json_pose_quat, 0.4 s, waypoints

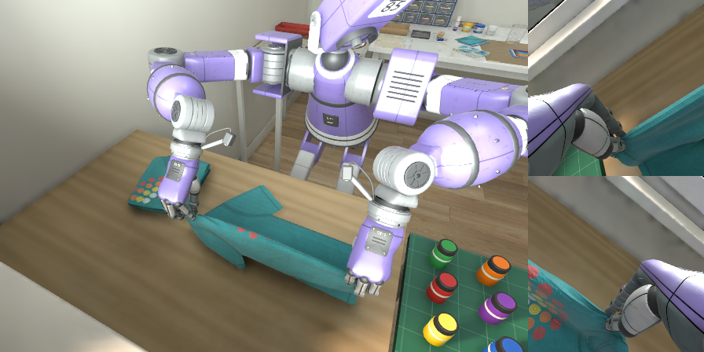R 595 -165 895, -9 0 -100, 100 1 -9, 1, tips 15 35 125, 21 51 126, 2 51 126, -13 47 122. L 593 204 895, -8 0 -100, -100 -1 8, 0, tips 14 -39 125, 21 -52 126, 4 -50 125, -12 -47 122. Base. Camera 913 176 1404, -66 -33 -67, -44 90 -1
{"right": {"position": [0.595, -0.165, 0.895], "rotation": [0.030, -0.703, -0.710, 0.031], "gripper": 0.001, "thumb": [0.015, 0.035, 0.125], "index": [0.021, 0.051, 0.126], "middle": [0.002, 0.051, 0.126], "ring": [-0.013, 0.047, 0.122]}, "left": {"position": [0.593, 0.204, 0.895], "rotation": [0.028, 0.709, -0.704, -0.030], "gripper": 0.000, "thumb": [0.014, -0.039, 0.125], "index": [0.021, -0.052, 0.126], "middle": [0.004, -0.050, 0.125], "ring": [-0.012, -0.047, 0.122]}, "base": [0.000, 0.000, 0.000]}

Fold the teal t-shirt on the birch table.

{"right": {"position": [0.616, -0.165, 0.872], "rotation": [0.044, -0.702, -0.709, 0.044], "gripper": 0.000, "thumb": [0.020, 0.074, 0.106], "index": [0.018, 0.029, 0.115], "middle": [0.005, 0.039, 0.120], "ring": [-0.012, 0.047, 0.121]}, "left": {"position": [0.614, 0.205, 0.872], "rotation": [0.042, 0.708, -0.703, -0.045], "thumb": [0.019, -0.075, 0.106], "index": [0.019, -0.031, 0.115], "middle": [0.005, -0.041, 0.120]}}
